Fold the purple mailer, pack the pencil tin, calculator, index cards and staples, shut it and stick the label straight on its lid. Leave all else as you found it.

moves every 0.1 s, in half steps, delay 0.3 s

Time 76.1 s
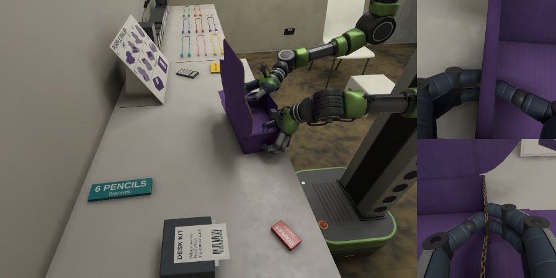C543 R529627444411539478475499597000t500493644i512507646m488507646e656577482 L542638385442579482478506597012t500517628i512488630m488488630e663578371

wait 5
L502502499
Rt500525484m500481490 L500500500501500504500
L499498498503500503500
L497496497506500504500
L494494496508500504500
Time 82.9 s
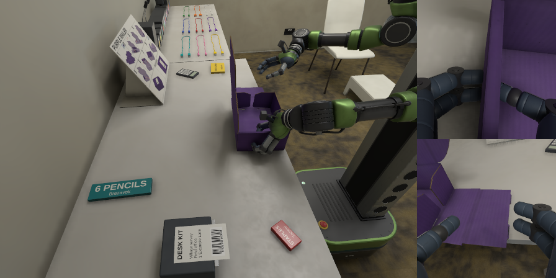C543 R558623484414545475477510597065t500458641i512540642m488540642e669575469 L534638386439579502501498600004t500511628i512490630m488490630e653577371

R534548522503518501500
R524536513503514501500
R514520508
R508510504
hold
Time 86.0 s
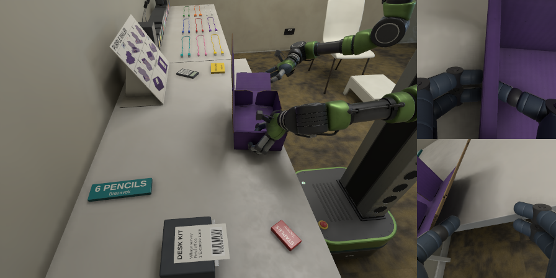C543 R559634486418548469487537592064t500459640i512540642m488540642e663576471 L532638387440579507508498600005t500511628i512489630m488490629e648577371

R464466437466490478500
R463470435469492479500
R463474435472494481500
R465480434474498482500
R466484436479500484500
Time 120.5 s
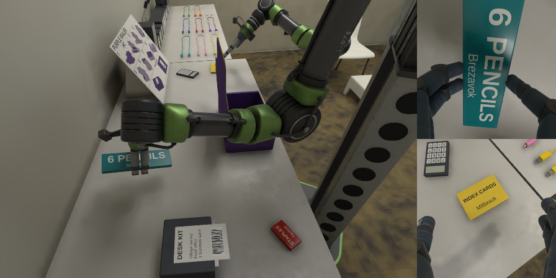C543 R523615534445579528543498590126t500424645i512574647m488574647e613588467 L449615352473596512473480594049t500532645i512465646m488465646e550586359

hold
hold
R503498501
hold
R503498503 L502500499
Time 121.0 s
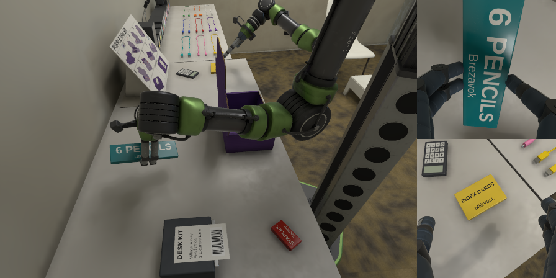C543 R524615535445579528543498590126t500424645i512574647m488574647e613588467 L454612358469594515471476593049t500532645i512465646m488465646e555587361

hold
hold
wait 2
L502498499 B499497506
B498491516
B496484528
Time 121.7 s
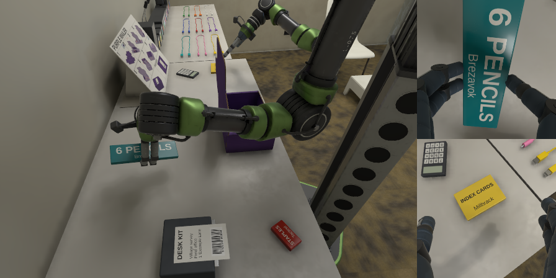C543 R524614536445579528543498590126t500424645i512574647m488574647e613588468 L454613358469594515471476593049t500532645i512465646m488465646e555587361

B494477539
B493472550
B493467559
B492462567
B491458573
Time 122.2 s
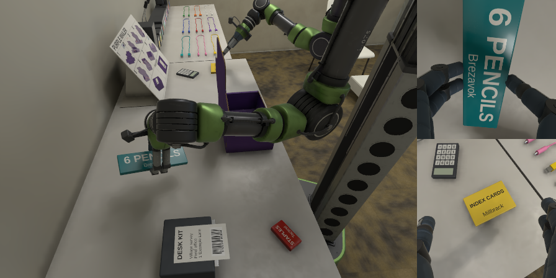C543 R517614533443579523535498594126t500424645i512574647m488574647e612588472 L463613350468594512463476590049t500532645i512465646m488465646e562587362

B491456578
B491455580
B491455581
B491455580
B491457577
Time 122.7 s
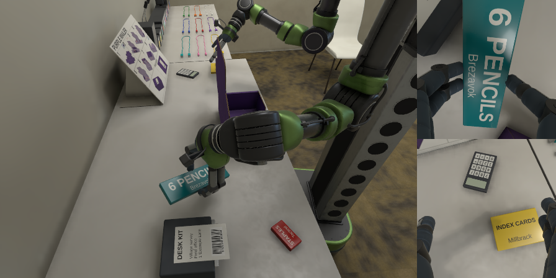C543 R500614523439579508510498599126t500424645i512574647m488574647e607588488 L495613333466594503441476577049t500532645i512465646m488465646e586587369

B491459573
B492463567
B492467559
B493472549
B495478539
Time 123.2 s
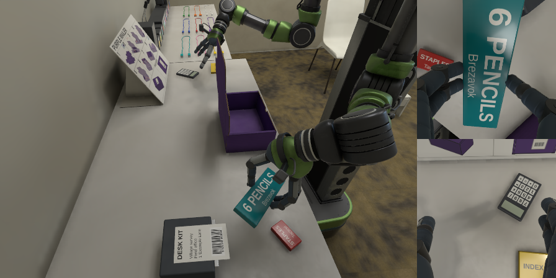C543 R484614508439579490482498598126t500424645i512574647m488574647e597588504 L532613324466594494422476558049t500532645i512465646m488465646e610587384

B497484528
B498491517
hold
hold
hold
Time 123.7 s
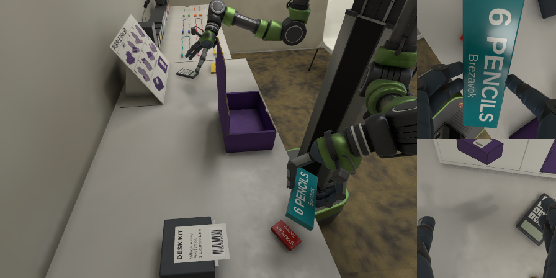C543 R478615499441579481467498594126t500424645i512574647m488574647e589588512 L553612323468594488414476546049t500532645i512465646m488465646e622587396

hold
hold
hold
L498496518
L495498534502498499500
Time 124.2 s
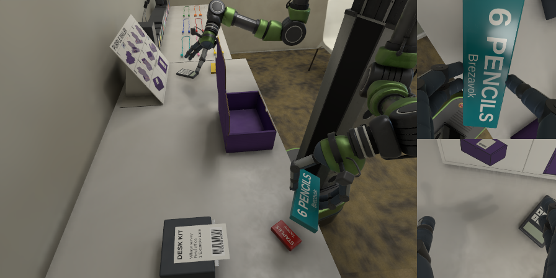C543 R478614497441579481467498594126t500424645i512574647m488574647e588588513 L554613322468594489414476545049t500532645i512465646m488465646e623587397

L487496564503498497500
L481494592502496495500
L477488617504496494500
L472486632504494494500
L470482639506494493500
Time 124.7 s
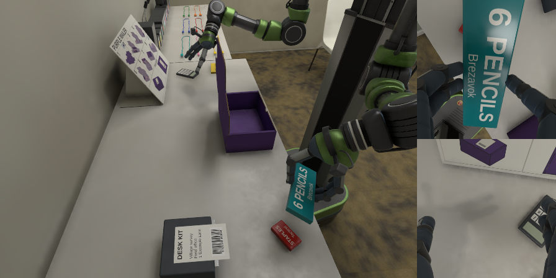C543 R478614498441579481467498594126t500424645i512574647m488574647e588588513 L553613329469594489413476544049t500532645i512465646m488465646e624587399

L468482640505494492500
L468480640507494491500
L467482638507494489500
L467482638507492489500
L465484638509492488500
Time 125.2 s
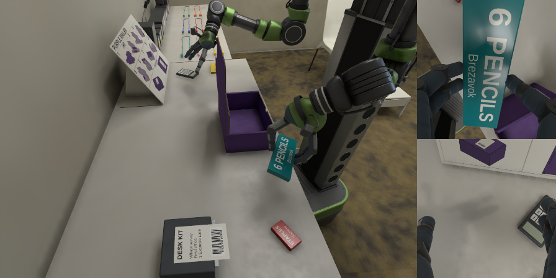C543 R478614498441579481467498594126t500424645i512574647m488574647e588588513 L546610355475596491410480540049t500532645i512465646m488465646e632587412

L464488639508492486500
L463492637508492486500
L460500636507492485500
L460510634509492484500
L459528628508490482500
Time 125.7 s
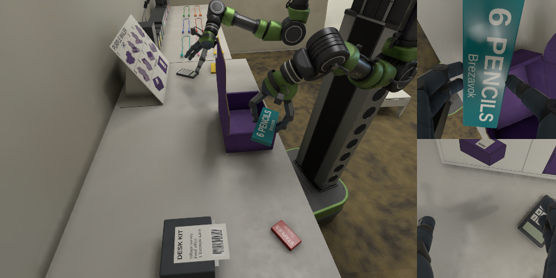C543 R478614498441579481467498594126t500424645i512574647m488574647e588588513 L539607383484599494407487534049t500532645i512465646m488465646e637587413

L462544616508490482500
L468558593505492485500
L475568567505496490500
L487572539504498494500
L494572519
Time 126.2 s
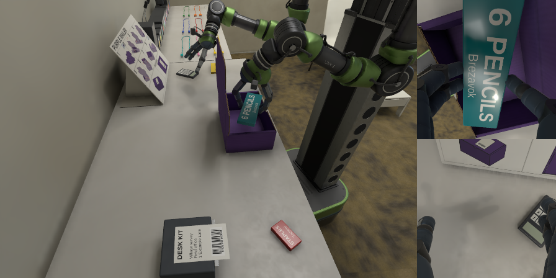C543 R478615498441579481467498594126t500424645i512574647m488574647e588588513 L531612408496600498404497528049t500532645i512465646m488465646e631588409

L500572506
L503570501
L503568501
L502562499
L502550499
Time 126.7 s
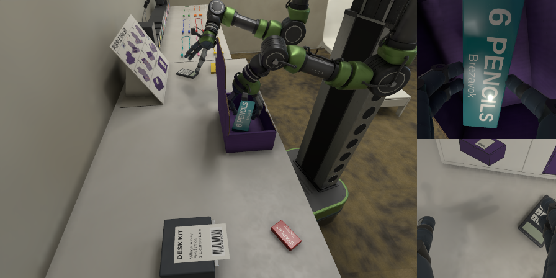C543 R478614498441579481467498594126t500424645i512574647m488574647e588588513 L528626415500600500403500526049t500532645i512465646m488465646e629588409

L502534499t500482496i500517496m500517496
L502520499
hold
hold
hold
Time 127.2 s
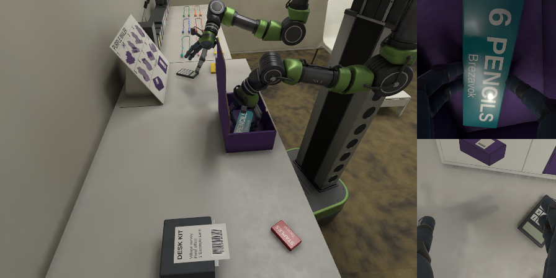C543 R478615498441579481467498594126t500424645i512574647m488574647e588588513 L528637415500600500403500526049t500532645i512466646m488465646e631588409

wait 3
L504498499
hold
hold
R499500504499502498500t500509500i500491500m500491500 L502498499t500490498i500508499m500508499
R498502511500506494500t500512500i500488500m500488500 Lt500501500i500501500m500501500
R495504521498512490500t500511500i500489500m500490500 Lt500501500i500499500m500499500
R491506529499518485500t500511499i500489499m500490499 Lt500502500i500497500m500497500
